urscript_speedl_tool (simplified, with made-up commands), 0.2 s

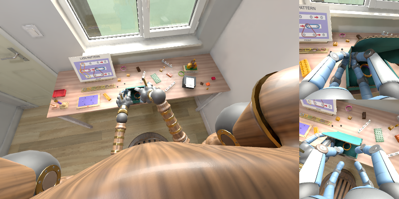R -46 715 405, -32 78 54, 87 46 -15, 58, tips 0 -39 179, 39 0 179, 0 39 179, -38 0 179. L -210 822 466, -5 32 95, 65 -71 28, 6, tips 0 16 175, 12 1 179, 3 -10 179, -8 3 178. Base. Camera 1711, 0 90 43, 100 0 0

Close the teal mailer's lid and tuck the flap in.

right: speedl(in_tool([0.081, -0.145, 0.014, -0.20, -0.27, -0.06]), a=5)
right: rq_move(179)
right: set_thumb([0.000, 0.000, 0.000])
right: set_index([0.000, 0.000, 0.000])
right: set_middle([0.000, 0.000, 0.000])
right: set_ring([0.000, 0.000, 0.000])
left: speedl(in_tool([0.000, 0.000, 0.000, 0.00, 0.00, 0.00]), a=5)
left: rq_move(255)
left: set_thumb([0.000, 0.000, 0.000])
left: set_index([0.000, 0.000, 0.000])
left: set_middle([0.000, 0.000, 0.000])
left: set_ring([0.000, 0.000, 0.000])
set_base([0.000, 0.000, 0.00])
